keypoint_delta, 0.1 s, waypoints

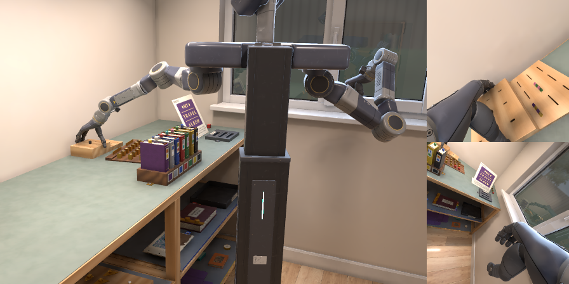R 601 300 1708, 0 99 14, -60 -11 79, 50, tips 15 14 124, 21 79 125, 4 79 125, -13 80 122, -27 82 109. L -570 550 1836, -1 100 0, 92 1 -39, 96, tips 16 22 118, 21 -114 120, 4 -112 122, -12 -112 120, -28 -106 101. Base. Camera 590, 0 28 96, 100 -2 0

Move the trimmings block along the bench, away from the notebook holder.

R499499498503500497497500504t500500500i500501500m500500500r500500500l500500500 L499501498501499501501500501t494480505i500519505m500507501r501513504l500498498 B508497500
